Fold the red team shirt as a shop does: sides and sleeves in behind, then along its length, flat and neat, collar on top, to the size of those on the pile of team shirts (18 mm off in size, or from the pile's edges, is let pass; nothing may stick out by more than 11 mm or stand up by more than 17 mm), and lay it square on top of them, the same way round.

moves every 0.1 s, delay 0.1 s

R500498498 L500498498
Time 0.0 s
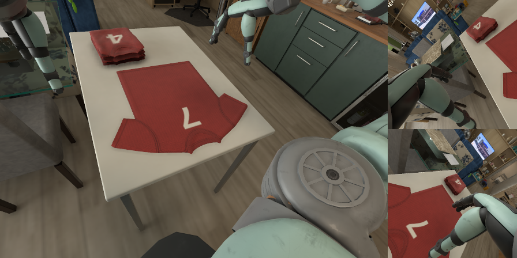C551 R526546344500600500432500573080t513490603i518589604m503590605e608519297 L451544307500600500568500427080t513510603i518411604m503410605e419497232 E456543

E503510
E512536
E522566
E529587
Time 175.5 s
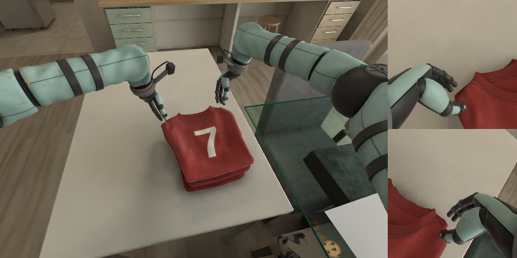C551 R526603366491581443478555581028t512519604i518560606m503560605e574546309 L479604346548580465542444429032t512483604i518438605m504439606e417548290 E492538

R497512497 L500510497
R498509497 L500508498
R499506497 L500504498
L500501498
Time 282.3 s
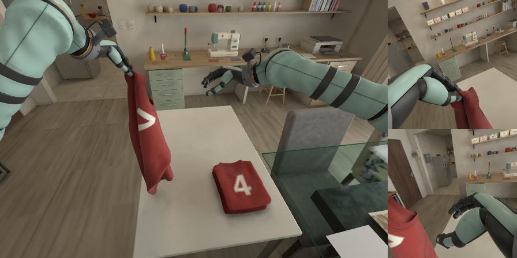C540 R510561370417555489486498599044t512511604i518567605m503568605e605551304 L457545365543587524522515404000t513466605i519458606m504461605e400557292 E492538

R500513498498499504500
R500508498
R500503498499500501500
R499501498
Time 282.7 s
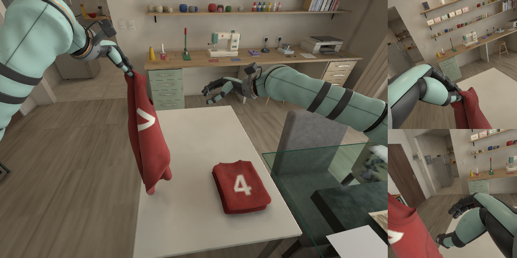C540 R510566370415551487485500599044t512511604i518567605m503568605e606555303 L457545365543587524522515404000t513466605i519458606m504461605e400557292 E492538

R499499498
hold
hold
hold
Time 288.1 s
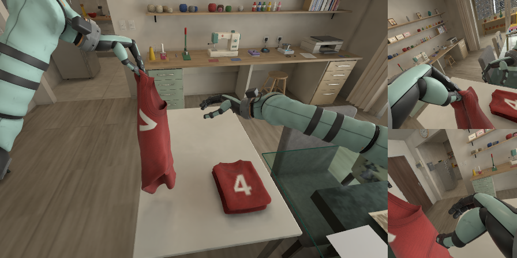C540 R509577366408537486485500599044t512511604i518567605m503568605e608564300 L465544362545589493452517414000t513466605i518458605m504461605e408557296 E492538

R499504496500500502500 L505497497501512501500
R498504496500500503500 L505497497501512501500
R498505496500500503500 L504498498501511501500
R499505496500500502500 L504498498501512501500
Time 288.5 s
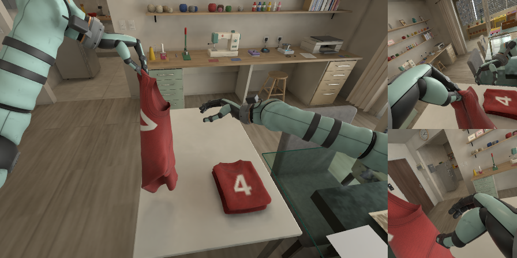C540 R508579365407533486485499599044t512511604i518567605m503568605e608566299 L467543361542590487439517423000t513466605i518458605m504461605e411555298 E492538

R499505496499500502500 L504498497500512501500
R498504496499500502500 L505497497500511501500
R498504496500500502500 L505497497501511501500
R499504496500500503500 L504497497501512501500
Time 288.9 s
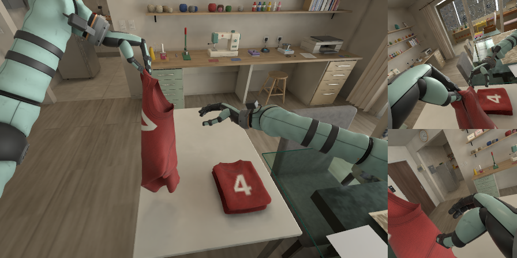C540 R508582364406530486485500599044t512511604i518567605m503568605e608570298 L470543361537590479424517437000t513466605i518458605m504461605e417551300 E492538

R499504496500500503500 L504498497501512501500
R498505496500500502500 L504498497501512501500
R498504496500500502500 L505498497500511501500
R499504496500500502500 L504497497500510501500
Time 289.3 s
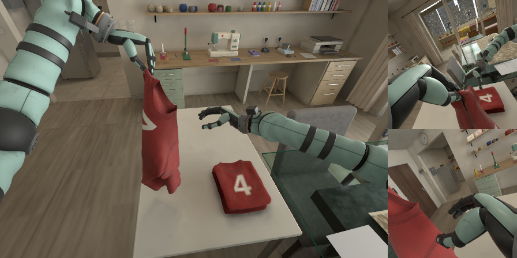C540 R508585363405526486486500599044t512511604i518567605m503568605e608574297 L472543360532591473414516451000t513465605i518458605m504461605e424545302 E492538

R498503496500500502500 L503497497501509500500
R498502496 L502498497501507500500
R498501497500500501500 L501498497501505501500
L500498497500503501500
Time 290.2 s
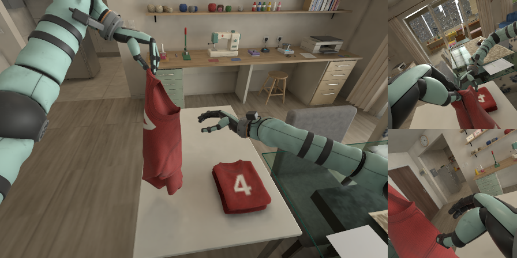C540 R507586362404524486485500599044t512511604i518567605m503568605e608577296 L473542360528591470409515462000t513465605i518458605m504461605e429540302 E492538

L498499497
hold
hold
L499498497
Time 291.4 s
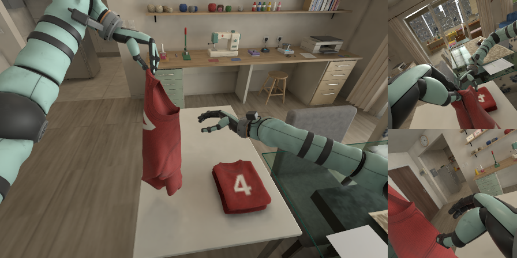C540 R507586362404524486486500599044t512511604i518567605m503568605e608577296 L473542360528591470409515462000t513465605i518458605m504461605e429540302 E492538

R498500498500498500500 L499499497500502500500
R496501499500496500500 L499498498501503499500
R494502500500495500500 L499498498501504500500
R494503500500494500500 L499499498500504500500
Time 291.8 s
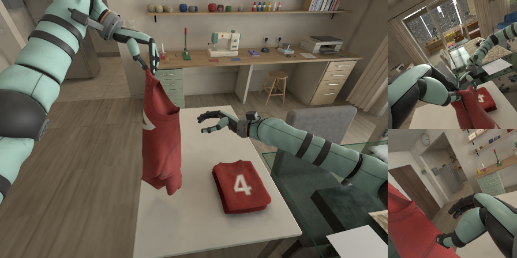C540 R506587362405524482481500598044t512511604i518567605m503568605e605582296 L473542360527591470408516466000t513465605i518458605m504461605e431538302 E492538

R493503500500492500500 L500499498500505500500
R492504500500491501500 L500498498500505500500
R492505500500490501500 L500498496500504500500e525471494
R492505500500490500500 L500499494e513484496
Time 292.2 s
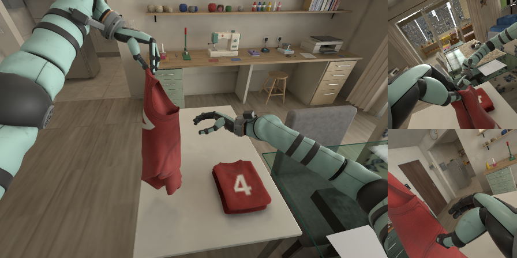C540 R504590362407523470469500595044t512511604i518567605m503568605e598589298 L473542360525591467405516472000t513465605i518458605m504461605e440527300 E492538

R491504500500490500500 L498499495501501501500
R490505500499491500500 L498500495
R489504500500491500500 L498499495500501500500
R490505500500490500500 L499500495500501500500
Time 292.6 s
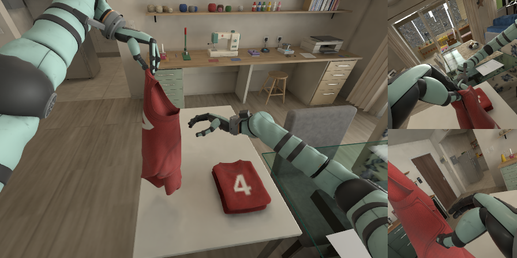C540 R500593362413522456455500589044t512511604i518567605m503568605e590592301 L473542359524591467405516474000t513465605i518458605m504461605e441526300 E492538

R492504500500490501500 L499499495500502500500e497507502
R492504501500491500500 L499499494
R492504501500492500500 L499500494500501500500
R493504500500493500500 L499500494500501500500
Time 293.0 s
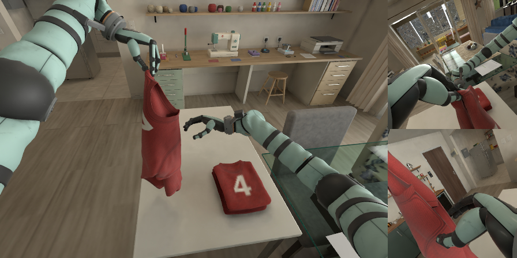C540 R497596363420521444442500582044t512511604i518567605m503568605e581592305 L472543359523591467404515476000t513465605i518458605m504461605e440528301 E492538

R494502499500494500500 L500499494500501500500
R496501499500496500500e487502505 L500500494500501500500
R498500499500498500500e489504503 L499500494500501500500e497507502
R499499498500499499500e493503502 L500499495500501500500e494509503
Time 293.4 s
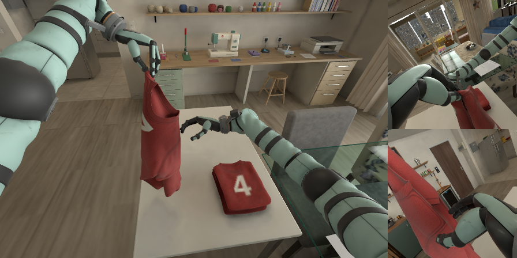C540 R495597363425521438436500577044t512511604i518567605m503568605e577591307 L473543358523591466404515477000t513465605i518458605m504461605e441527300 E492538

Re496499501 L499498496e498504501
hold
hold
hold
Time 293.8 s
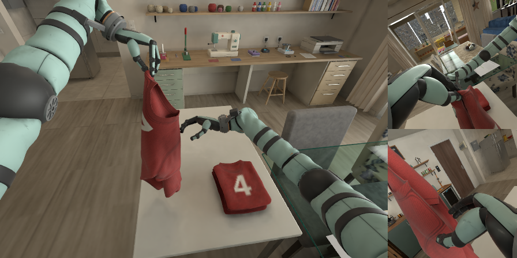C540 R495597363425521437435500576044t512511604i518567605m503568605e575592307 L473543358523591466404515478000t513465605i518458605m504461605e439529301 E492538

hold
hold
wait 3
R499499498500499500500
R498499499500498500500
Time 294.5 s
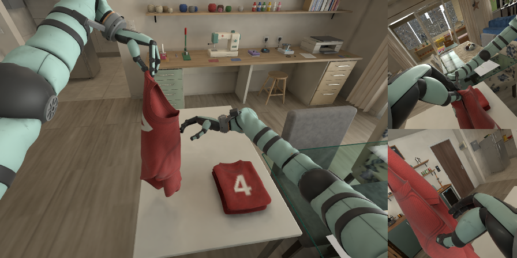C540 R495597363426521437435500576044t512511604i518567605m503568605e575592307 L473543358523591466404515478000t513465605i518458605m504461605e439529301 E492538

R497499499500497500500e488500503
R496500499500496500500e485500504
R495500499500495500500e484497505
R494499499500495500500e482495507
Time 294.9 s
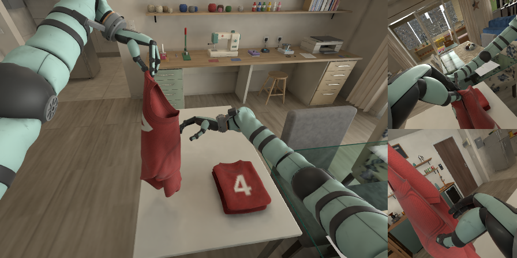C540 R493598363430521432431500572044t512511604i518567605m503568605e570591309 L473543358523591466404515478000t513465605i518458605m504461605e439529301 E492538

R493500498500494500500e480494507
R493500497500494500500e481493507
R492501495e487497503
R492500494501499500500e492503500
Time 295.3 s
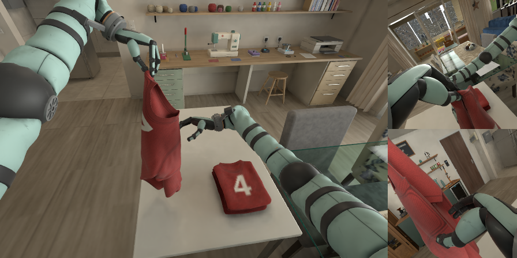C540 R491599362435520427425500567044t512511604i518567605m503568605e563590310 L473543358523591466404515478000t513465605i518458605m504461605e440529301 E492538

R494500492e495506497 L500499495
R495500490e497509496 Le499504501
R496499492e498506498
R497499495 Le500502500
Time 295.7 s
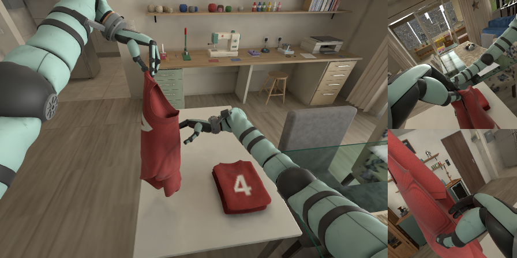C540 R488599359435521427425500567044t512511604i518567605m503568605e562593309 L473543358523591466404516478000t513465605i518458605m504461605e440528301 E492538

hold
R499499498
hold
hold
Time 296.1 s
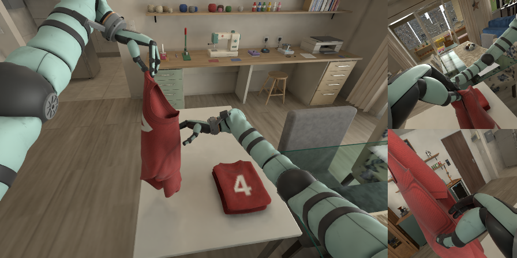C540 R488600359435521427425500567044t512511604i518567605m503568605e562593308 L473543358523591466404515478000t513465605i518458605m504461605e440529301 E492538

hold
Rt500502500i500498500m500498500
Rt500505500i500495500m500495500
Rm500495500
Rt500505500i500495500m500495500
Rt500504500i500495500m500495500
Rt500504500m500495500
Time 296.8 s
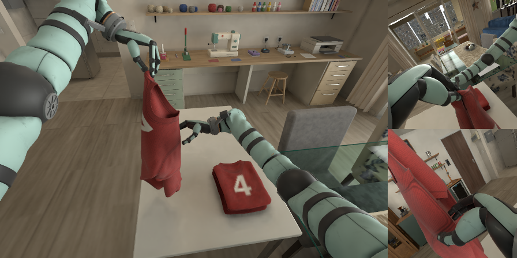C540 R488600359435521427425500567033t513516604i518562605m503562605e562593308 L473543358522591466404515478000t513465605i518458605m504461605e440529301 E492538

Rt500504500i500496500m500495500
Rt500504500i500495500m500495500
Rt500504500m500495500
Rt500504500i500495500m500495500
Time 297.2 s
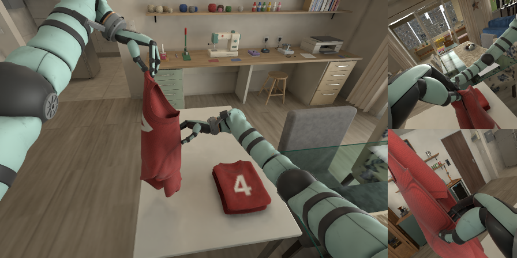C540 R488600359435521427425500567025t513520604i518557605m503557605e562593308 L473543358522591466404515478000t513465605i518458605m504461605e440529301 E492538

Rt500504500i500495500m500495500
Rt500504500i500495500m500495500
Rt500504500i500495500m500495500
Rt500504500i500495500m500495500
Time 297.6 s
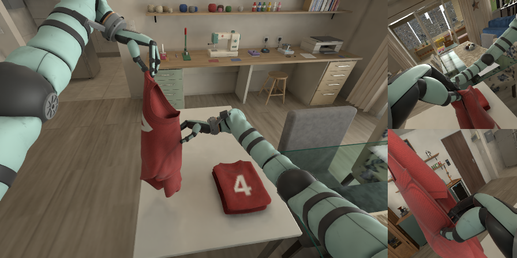C540 R488600359435521427425500567015t513524604i518552605m503551605e562593308 L473543358522591466404515478000t513465605i518458605m504461605e440529301 E492538

Rt500505500i500495500m500495500
Rt500505500i500495500m500494500
Rt500505500i500495500m500494500
Rt500505500i500494500m500494500
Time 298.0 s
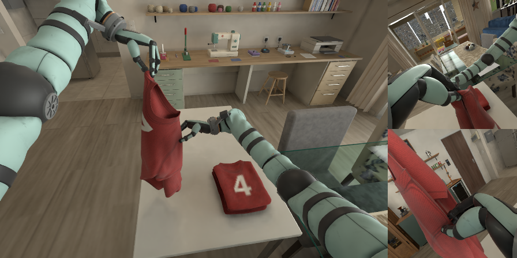C540 R488600359435521427425500567004t513529605i518546606m503545606e562593308 L473543358522591466404515478000t513465605i518458605m504461605e440529301 E492538

Rt500505500i500494499m500494500
Rt500506499i500494498
Rt500507499m500497499
Rt501516494i498489495m501494496
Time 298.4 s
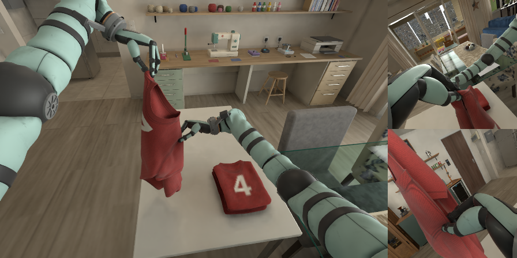C540 R488600359435521427425500567000t513532605i518542606m503539606e562593308 L473543358522591466404515478000t513465605i518458605m504461605e440529301 E492538

Rt504531484i496479489m501489493
Rt507542471i495470481m502484489
hold
hold
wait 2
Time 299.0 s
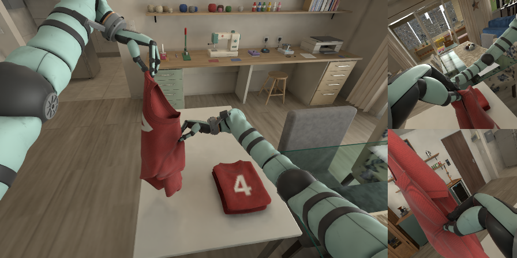C540 R488600359435521427425500567000t512534604i518541605m503538605e562593308 L473543358522591466404515478000t513465605i518458605m504461605e440529301 E492538

hold
hold
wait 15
R501498498500500499500 L499499496500499500500e496508502
R503497498501501498500 L499499497500498500500e492514502
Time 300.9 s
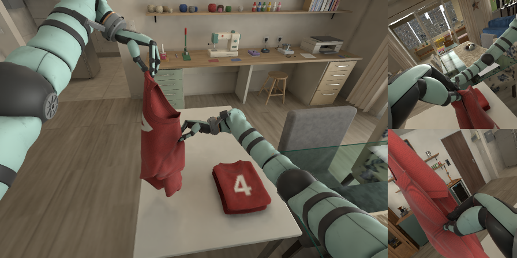C540 R488600359435521427425500567000t512534604i518541605m503538605e563593308 L473543358523591466404515478000t513465605i518458605m504461605e439530301 E492538

R505495499502502497500 L497499497501497500500e487519503
R507493499502503497500 L496499496501495500500e484524503
R509493499503504496500 L495500495500493500500
R511491500504504494500 L494499495500491499500
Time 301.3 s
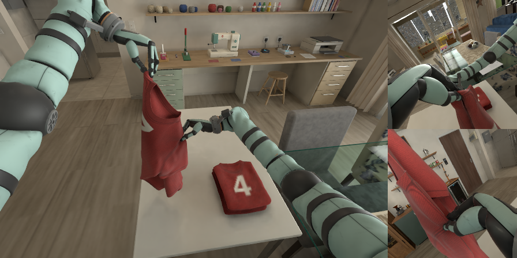C540 R490599359434525429427501569000t512534604i518542605m503538605e566594308 L472543358524592468405515473000t513465605i518458605m504461605e434538302 E492538

R512489500505504494500 L494498496500490499500
R512489500505505494500 L494499496500490500500
R511489500505505493500 L493499496500490500500
R511489500504505493500 L493499497500490500500
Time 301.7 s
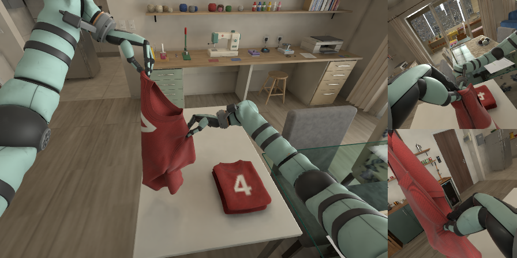C540 R495595360432536436433503574000t512534604i518542605m503538606e574593307 L469543357528592472410515459000t513465605i518458605m504461605e426547302 E492538

R511489500504505494500 L493499498500490500500
R511489500505505493500 L494499497500490499500
R510488500505505493500 L494499497500489499500
R509488499505505493500 L493499497500489500500
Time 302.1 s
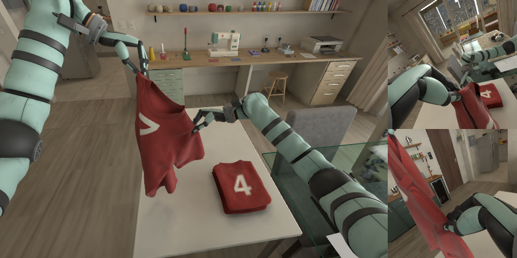C540 R500591361431549446440504580000t512534604i519542605m503539606e583589306 L466544357533592478419516444000t513465605i519458605m504461605e419554300 E492538

R508488499504505494500 L493499497500490500500
R508488500504505494500t507540473 L494499497500490500500
R508487500505505493500 L493499498500490500500
R507487500505505493500 L493498498500490500500
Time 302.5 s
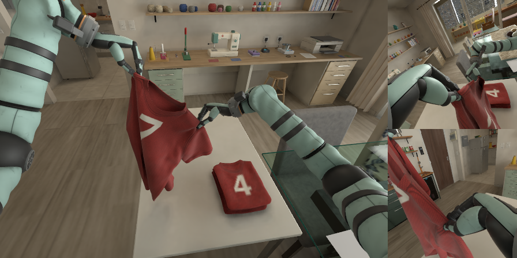C540 R504587362432557454446504584000t512534604i519542605m503539606e587586306 L464544357535592483428515433000t513465605i519458605m504461605e415557299 E492538

R506488499505505493500 L494499497500490500500e495508497
R505487499505505493500 L494499497500490500500
R504487499504505493500 L494499497500490501500t507460472
R503487499504505493500 L493499497500489501500
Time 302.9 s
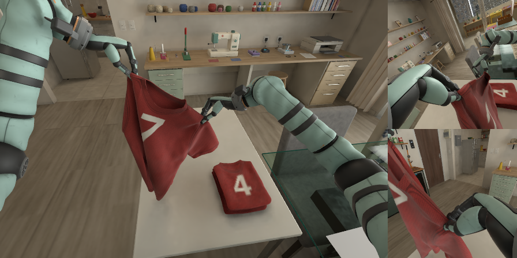C540 R507582363436568464453503588000t512534604i519542605m503539606e592580307 L461544357538592489439515422000t513465604i519458605m504461605e412560297 E492538

R503486499505505494500 L493499497500489500500i495529482
R503486499505505494500 L493499497500490500500
R503486499504505493500 L494498497500490500500
R503486499504505493500 L494499498500490500500m501514491
